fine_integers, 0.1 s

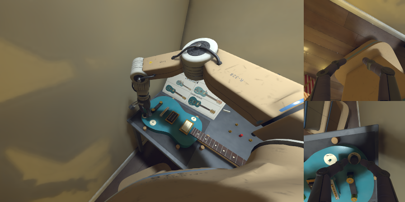R 441 -108 827, -1 0 -100, 94 33 -1, 29, tips 0 -23 146, 0 22 146. L 50 331 430, 0 0 -100, 84 -54 0, 40, tips 0 28 146, 0 -28 147. Base. Head -20 49. Camera 96 -25 1345, 62 -23 -75, -34 -94 0
44123,-10750,82696,-18170,-25579,118,2910,0,-2332,14597,0,2239,14634,5025,33131,42999,27553,15026,-11,3978,0,2845,14601,0,-2793,14652,0,0,0,-3508,8490

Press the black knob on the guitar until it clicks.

44116,-10711,82063,-18164,-25585,91,2912,0,-2312,14548,0,2275,14606,5040,33118,43000,27549,15029,0,3998,0,2836,14596,0,-2835,14633,-1,0,-1,-3508,8489
